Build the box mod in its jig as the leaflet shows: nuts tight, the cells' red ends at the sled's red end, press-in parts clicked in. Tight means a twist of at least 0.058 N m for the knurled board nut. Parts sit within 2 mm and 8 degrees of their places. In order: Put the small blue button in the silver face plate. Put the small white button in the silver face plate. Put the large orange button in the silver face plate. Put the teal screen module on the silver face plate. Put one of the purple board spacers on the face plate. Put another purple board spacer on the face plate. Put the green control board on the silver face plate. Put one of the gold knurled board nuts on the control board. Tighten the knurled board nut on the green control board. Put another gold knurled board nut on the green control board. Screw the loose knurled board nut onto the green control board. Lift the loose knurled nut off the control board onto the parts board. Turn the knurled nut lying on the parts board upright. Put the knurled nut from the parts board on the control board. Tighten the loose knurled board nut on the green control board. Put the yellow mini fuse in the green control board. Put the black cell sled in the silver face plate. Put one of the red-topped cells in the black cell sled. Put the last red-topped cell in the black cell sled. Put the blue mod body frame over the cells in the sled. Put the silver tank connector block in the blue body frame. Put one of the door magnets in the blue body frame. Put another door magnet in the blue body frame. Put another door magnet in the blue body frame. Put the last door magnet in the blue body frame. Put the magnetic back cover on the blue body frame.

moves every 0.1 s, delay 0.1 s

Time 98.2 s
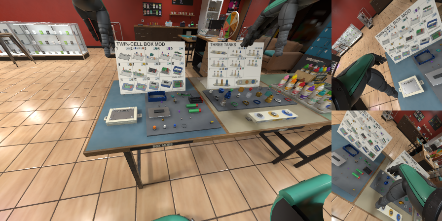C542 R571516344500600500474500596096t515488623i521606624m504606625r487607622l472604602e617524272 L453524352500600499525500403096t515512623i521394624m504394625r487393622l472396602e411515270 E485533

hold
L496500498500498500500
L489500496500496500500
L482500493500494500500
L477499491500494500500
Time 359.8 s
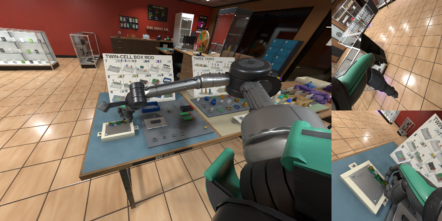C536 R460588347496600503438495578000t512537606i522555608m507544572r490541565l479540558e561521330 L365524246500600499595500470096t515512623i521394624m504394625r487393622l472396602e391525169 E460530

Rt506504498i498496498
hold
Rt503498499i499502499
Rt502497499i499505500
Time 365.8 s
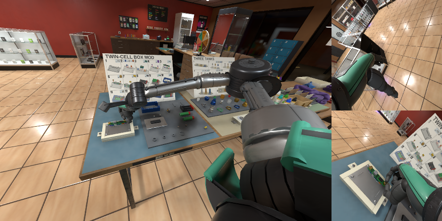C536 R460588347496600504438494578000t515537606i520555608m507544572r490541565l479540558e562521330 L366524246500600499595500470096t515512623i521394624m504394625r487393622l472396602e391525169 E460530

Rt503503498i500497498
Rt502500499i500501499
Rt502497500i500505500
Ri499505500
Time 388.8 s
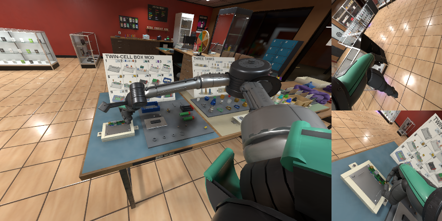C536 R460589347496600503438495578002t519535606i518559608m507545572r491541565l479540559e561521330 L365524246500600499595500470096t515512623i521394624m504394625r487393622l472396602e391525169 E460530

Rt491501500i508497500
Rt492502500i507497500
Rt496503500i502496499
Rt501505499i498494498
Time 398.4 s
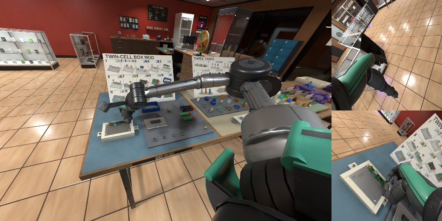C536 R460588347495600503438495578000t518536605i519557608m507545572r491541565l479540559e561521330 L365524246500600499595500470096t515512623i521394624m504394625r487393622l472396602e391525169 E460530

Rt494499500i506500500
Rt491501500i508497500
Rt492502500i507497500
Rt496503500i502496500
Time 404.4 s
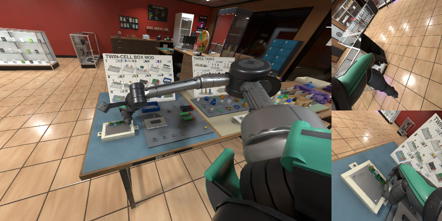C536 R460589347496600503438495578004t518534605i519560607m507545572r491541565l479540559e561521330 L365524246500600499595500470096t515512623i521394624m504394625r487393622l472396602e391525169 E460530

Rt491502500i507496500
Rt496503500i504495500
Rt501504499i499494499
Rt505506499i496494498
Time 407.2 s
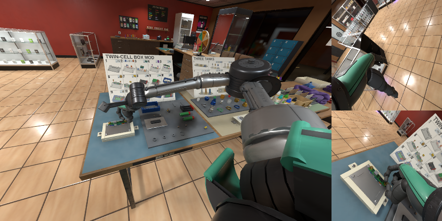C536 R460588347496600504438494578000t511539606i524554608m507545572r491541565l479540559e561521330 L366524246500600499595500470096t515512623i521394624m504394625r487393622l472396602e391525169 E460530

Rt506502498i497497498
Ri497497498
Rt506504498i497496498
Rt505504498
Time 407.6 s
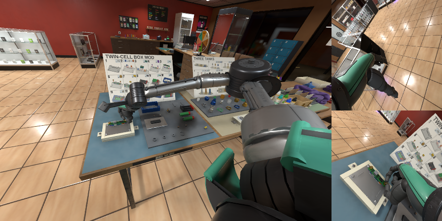C536 R460588347496600503438494578000t515536606i521555608m507545572r491541565l479540559e562521330 L366524246500600499595500470096t515512623i521394624m504394625r487393622l472396602e391525169 E460530

hold
Rt502499499i500501499
Rt502498499i499504500
Rt502497499i500505499
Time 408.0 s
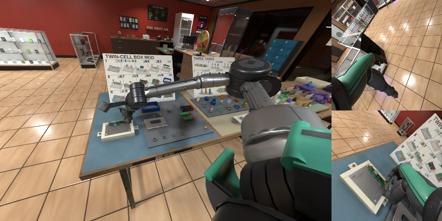C536 R460588347496600503438495578000t517536606i519556608m507545572r491541565l479540559e561521330 L365524246500600499595500470096t515512623i521394624m504394625r487393622l472396602e391525169 E460530

Rt498498500i502503500
Rt494499500i506500500
Rt491501500i508498500
Rt492502500i507497500
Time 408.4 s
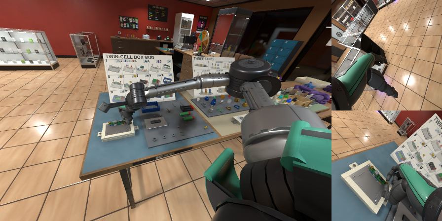C536 R460589347496600503438495578004t516534605i521560607m507545572r491541565l479540559e561521330 L366524246500600499595500470096t515512623i521394624m504394625r487393622l472396602e391525169 E460530

Rt496503500i502496500
Rt501505500i498494499
Rt505506499i496493498
Rt505505499
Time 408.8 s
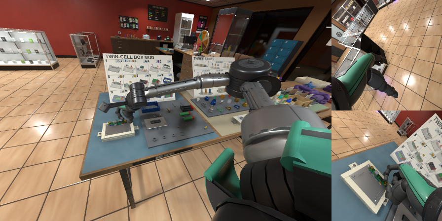C536 R460589347496600503438495578000t510538605i526554607m507545572r491541565l479540559e561521330 L365524246500600499595500470096t515512623i521394624m504394625r487393622l472396602e391525169 E460530

Ri497496499
Rt504503499i497496498
Rt505503498i497496498
Rt505503498i497496497
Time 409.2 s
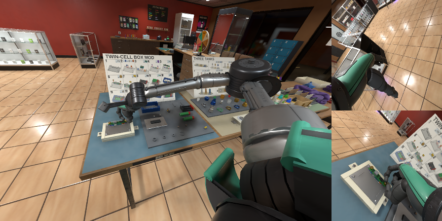C536 R460588347495600504438494578000t512538606i524554608m507545572r491541565l479540559e561521330 L365524246500600499595500470096t515512623i521394624m504394625r487393622l472396602e391525169 E460530

Rt506503497i497496497
Ri497496497
Rt505504498i498496498
Rt505505498
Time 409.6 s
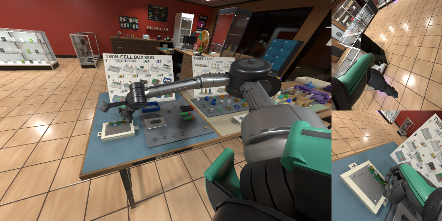C536 R460588347496600503438495578000t515536606i521555608m507545572r491541565l479540559e561521330 L366524246500600499595500470096t515512623i521394624m504394625r487393622l472396602e391525169 E460530

Rt502500500i499500500
Rt502499499i499503500
Rt502498499i499505500
Rt500498500i501504500
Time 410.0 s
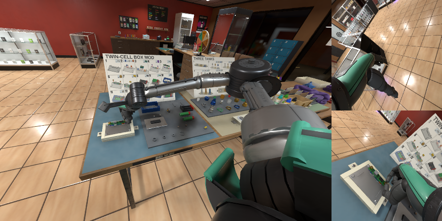C536 R460588347496600503438495578000t518535606i519556608m507545572r491541565l479540559e561521330 L365524246500600499595500470096t515512623i521394624m504394625r487393622l472396602e391525169 E460530

Rt495499500i504501500
Rt491500501i507498500
Rt491501500i508496500
Rt495502500i505496499
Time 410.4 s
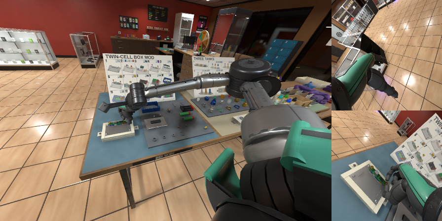C536 R460589347496600503438495578003t514534605i522559608m507545572r491541565l479540559e561521330 L366524246500600499595500470096t515512623i521394624m504394625r487393622l472396602e391525169 E460530

Rt500504499i500495499
Rt503506499i496493498
Rt504507499i495493498
Rt504504499
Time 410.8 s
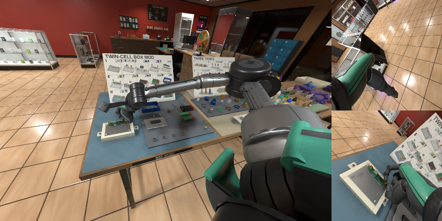C536 R460589347496600503438495578000t511539605i525553607m507545572r491541565l479540559e561521330 L365524246500600499595500470096t515512623i521394624m504394625r487393622l472396602e391525169 E460530

Rt504502499i497496498
Rt505502499i498496498
Rt505502498i497496497
Rt505502498i497497497
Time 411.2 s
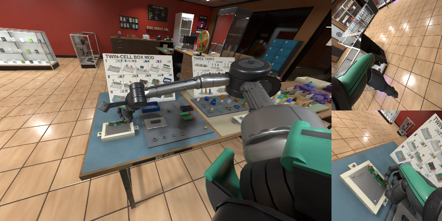C536 R460588347496600504438494578000t511538606i523554608m507545572r491541565l479540559e561521330 L366524246500600499595500470096t515512623i521394624m504394625r487393622l472396602e391525169 E460530

Rt506503498
Rt506503498i498496498
Rt506504498
hold
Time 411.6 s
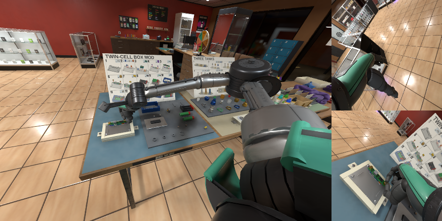C536 R460588347496600504438494578000t516537606i519555608m507545572r491541565l479540559e561521330 L366524246500600499595500470096t515512623i521394624m504394625r487393622l472396602e391525169 E460530

Rt503498500i500502500
Rt502497499i499505499
Rt501497500i500505500
Rt496498500i503503500
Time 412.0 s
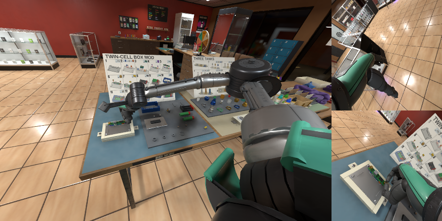C536 R460589347496600503438495578002t519535605i518559607m507545572r491541565l479540559e561521330 L365524246500600499595500470096t515512623i521394624m504394625r487393622l472396602e391525169 E460530

Rt493500500i507499500
Rt490501501i508497500
Rt493502500i506496499
Rt497503500i501495499
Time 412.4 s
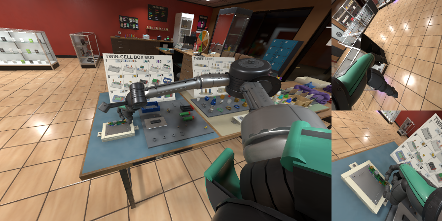C536 R460589347496600504438495578002t510534606i526558608m507545572r491541565l479540559e561521330 L366524246500600499595500470096t515512623i521394624m504394625r487393622l472396602e391525169 E460530

Rt502505499i497493499
Rt505507499i496492498
Rt505505499i497495498
Ri497496498
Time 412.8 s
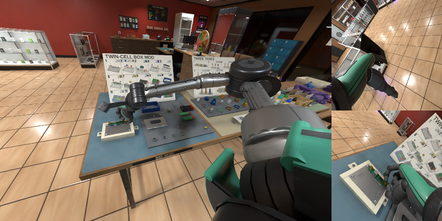C536 R460588347496600504438495578000t511539605i525553608m507545572r491541565l479540559e561521330 L365524246500600499595500470096t515512623i521394624m504394625r487393622l472396602e391525169 E460530

Rt504502499i497497498
Rt505502499i497497498
Rt506502498i497497497
Rt506502498i497497497
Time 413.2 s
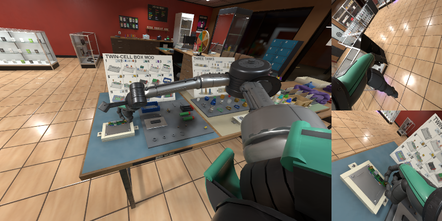C536 R460588347496600504438494578000t511539606i523554608m507545572r491541565l479540559e561521330 L366524246500600499595500470096t515512623i521394624m504394625r487393622l472396602e391525169 E460530

Rt506502498i497496498
Rt506503498
hold
Rt503499500i500501500
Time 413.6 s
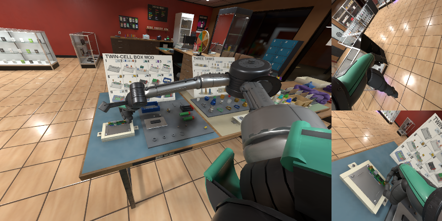C536 R460588347496600504438494578000t516537606i519555608m507545572r491541565l479540559e561521330 L365524246500600499595500470096t515512623i521394624m504394625r487393622l472396602e391525169 E460530

Rt502498499i499504499
Rt502497500
Rt498497500i501503500
Rt494499500i505501500
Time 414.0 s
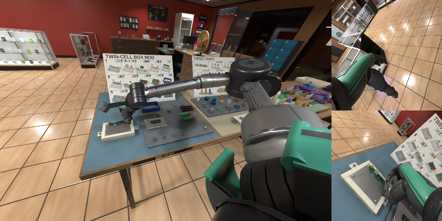C536 R460589347496600503438495578003t519534605i518559607m507545572r491541565l479540559e561521330 L365524246500600499595500470096t515512623i521394624m504394625r487393622l472396602e391525169 E460530

Rt491501500i508498500
Rt492502500i508497500
Rt496503500i504496500
Rt501504499i499495499
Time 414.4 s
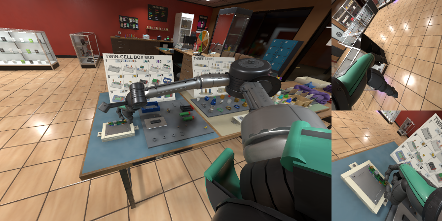C536 R460589347496600503438495578002t510535605i526558607m507545572r491541565l479540559e561521330 L366524246500600499595500470096t515512623i521394624m504394625r487393622l472396602e391525169 E460530

Rt504506499i496493498
Rt505505499i496494498
Ri497496499
Rt504503499i497496498
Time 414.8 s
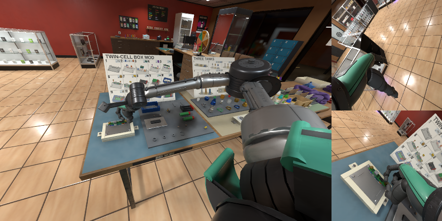C536 R460588347495600504438494578000t511538606i525554608m507545572r491541565l479540559e561521330 L366524246500600499595500470096t515512623i521394624m504394625r487393622l472396602e391525169 E460530

Rt505503499i497496498
Rt505503498i497496497
Rt505503498i496496497
Rt505504497
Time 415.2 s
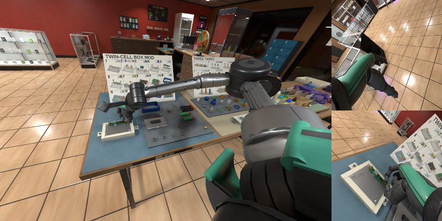C536 R460588347496600504438494578000t514537606i523555608m507545572r491541565l479540559e561521330 L366524246500600499595500470096t515512623i521394624m504394625r487393622l472396602e391525169 E460530

Rt505504498
hold
Rt502500500i499500500
Rt502499500i499503500
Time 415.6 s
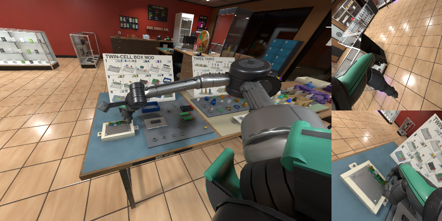C536 R460588347496600504438494578000t517536606i519555608m507545572r491541565l479540559e561521330 L366524246500600499595500470096t515512623i521394624m504394625r487393622l472396602e391525169 E460530

Rt502498499i499505500
Rt500498500i500504500
Rt496498500i504502500
Rt492500500i507499500
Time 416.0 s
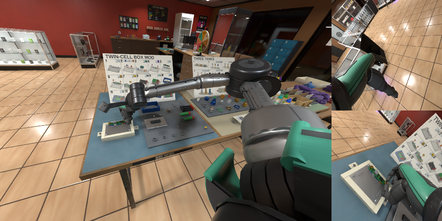C536 R460589347496600503438495578003t518534605i518559608m507545572r491541565l479540559e561521330 L365524246500600499595500470096t515512623i521394624m504394625r487393622l472396602e391525169 E460530

Rt491501500i508497500
Rt494502500i505496500
Rt499504500i501495499
Rt503506499i497493498
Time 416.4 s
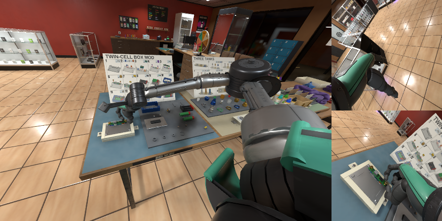C536 R460589348496600504438494578001t509535605i527557608m507545572r491541565l479540559e561521330 L366524246500600499595500470096t515512623i521394624m504394625r487393622l472396602e391525169 E460530

Rt505507499i496492498
Rt504504499i496495498
Rt504502499
hold
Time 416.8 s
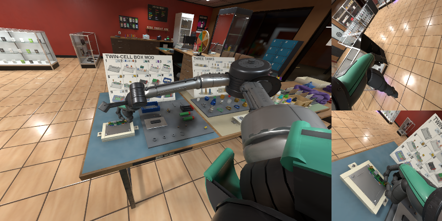C536 R460588347496600504438494578000t511539606i525554608m507545572r491541565l479540559e561521330 L366524246500600499595500470096t515512623i521394624m504394625r487393622l472396602e391525169 E460530

Rt505502498i497496497
Rt506503498
Rt506503498i497497498
Rt506503498i497496498
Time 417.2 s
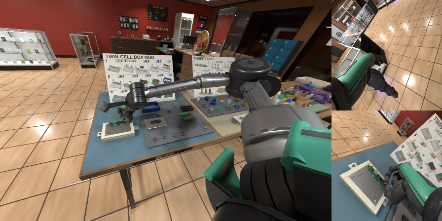C536 R460588347496600504438494578000t513537606i522555608m507545572r491541565l479540559e561521330 L366524246500600499595500470096t515512623i521394624m504394625r487393622l472396602e391525169 E460530

Rt506504498
hold
Rt502499499i500501499
Rt502498499i499504500
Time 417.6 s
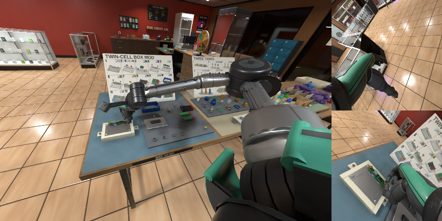C536 R460588347496600504438494578000t517536606i519555608m507545572r491541565l479540559e561521330 L366524246500600499595500470096t515512623i521394624m504394625r487393622l472396602e391525169 E460530

Rt501497499i499505499
Rt498498500i502503500
Rt494499500i506500500
Rt491501500i509497500
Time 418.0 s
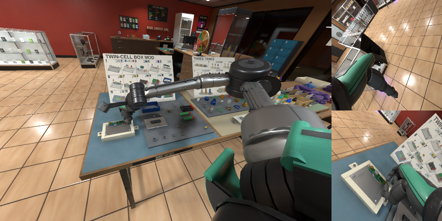C536 R460589347496600503438495578004t517534605i519560607m507545572r491541565l479540559e561521330 L365524246500600499595500470096t515512623i521394624m504394625r487393622l472396602e391525169 E460530

Rt492502500
Rt496503500i502496499
Rt501505500i498494499
Rt505506499i496492498
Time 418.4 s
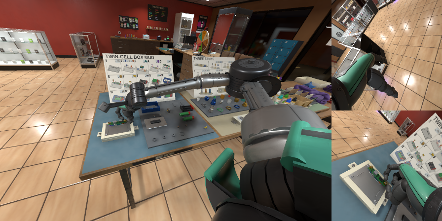C536 R460589347496600503438495578000t509536605i527556607m507545572r491541565l479540559e561521330 L366524246500600499595500470096t515512623i521394624m504394625r487393622l472396602e391525169 E460530

Ri496494499
Rt504503499
Rt504503499i497496498
Rt505503498i497497497
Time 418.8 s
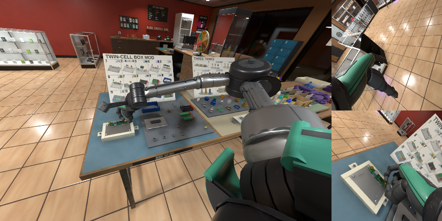C536 R460588347495600504438494578000t511538606i524554608m507545572r491541565l479540559e561521330 L366524246500600499595500470096t515512623i521394624m504394625r487393622l472396602e391525169 E460530

Rt505503498
Rt506503497i497496497
Ri497496498
Rt505504498
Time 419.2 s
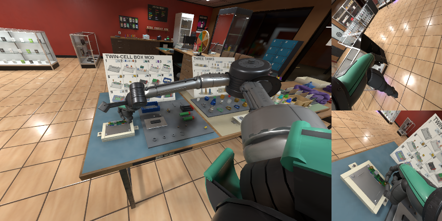C536 R460588347496600503438495578000t514536606i521555608m507545572r491541565l479540559e561521330 L365524246500600499595500470096t515512623i521394624m504394625r487393622l472396602e391525169 E460530

Rt504505498
Rt502500500i500501500
Rt502499499i500503500
Rt502497499i500505500
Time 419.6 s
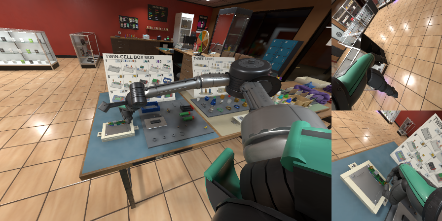C536 R460588347496600503438495578000t517536606i519556608m507545572r491541565l479540559e561521330 L366524246500600499595500470096t515512623i521394624m504394625r487393622l472396602e391525169 E460530

Rt500498500i501504500
Rt495499500i504501500
Rt491501500i507498500
Rt491502500i508496500
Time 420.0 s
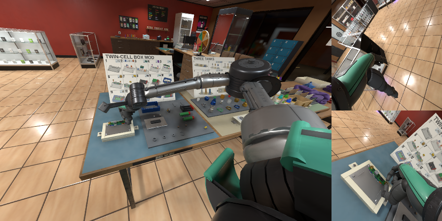C536 R460589347496600503438495578004t517534605i520560608m507545572r491541565l479540559e561521330 L366524246500600499595500470096t515512623i521394624m504394625r487393622l472396602e391525169 E460530

Ri504496499
Rt500504500i500495499
Rt503506499i496493498
Rt505507499i496493498
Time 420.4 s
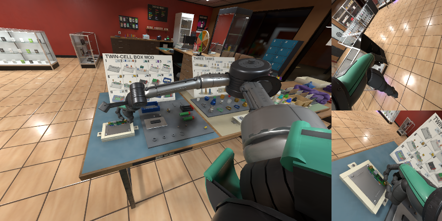C536 R460589347496600503438495578000t509536605i527556608m507545572r491541565l479540559e561521330 L366524246500600499595500470096t515512623i521394624m504394625r487393622l472396602e391525169 E460530

Rt504503499
Rt504502499i497496498
Rt505502499i497497498
Ri496497498
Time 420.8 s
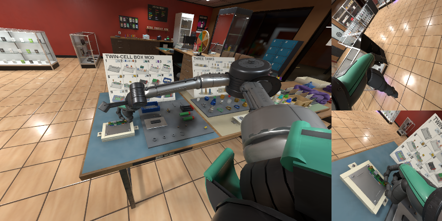C536 R460588347496600504438494578000t511539606i525553608m507545572r491541565l479540559e561521330 L366524246500600499595500470096t515512623i521394624m504394625r487393622l472396602e391525169 E460530

Rt506502498
Rt506502498i497496498
Rt507503498
Ri499496498
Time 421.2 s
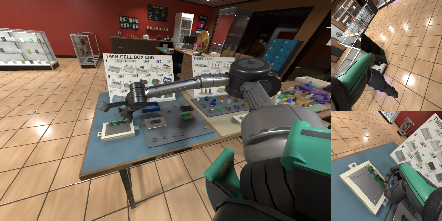C536 R460588347496600504438494578000t514537606i520555608m507545572r491541565l479540559e561521330 L366524246500600499595500470096t515512623i521394624m504394625r487393622l472396602e391525169 E460530

hold
Rt502499499i499502499
Rt502497499i499505499
hold
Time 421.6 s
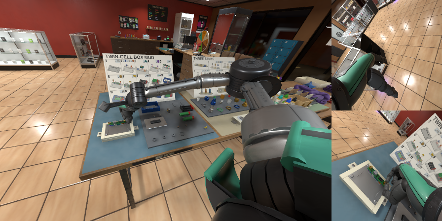C536 R460588347495600503438494578000t517536605i519556608m507545572r491541565l479540559e561521330 L365524246500600499595500470096t515512623i521394624m504394625r487393622l472396602e391525169 E460530

Rt497498500i503503500
Rt493500500i507499500
Rt491501500i509497500
Rt493502500i506496500
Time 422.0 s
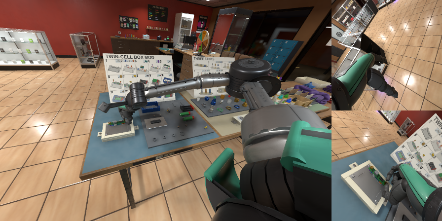C536 R460589347496600503438495578003t515534605i522560607m507545572r491541565l479540559e561521330 L366524246500600499595500470096t515512623i521394624m504394625r487393622l472396602e391525169 E460530

Rt497503500i501495500
Rt502505500i497494499
Rt505507499i496493498
Rt505504499
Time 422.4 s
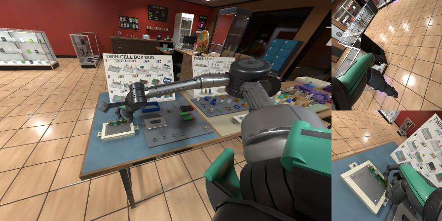C536 R460588347496600503438494578000t510538605i526553607m507545572r491541565l479540559e561521330 L365524246500600499595500470096t515512623i521394624m504394625r487393622l472396602e391525169 E460530

Ri497496498
Rt505503499
Rt505503498i496497497
Rt505504498
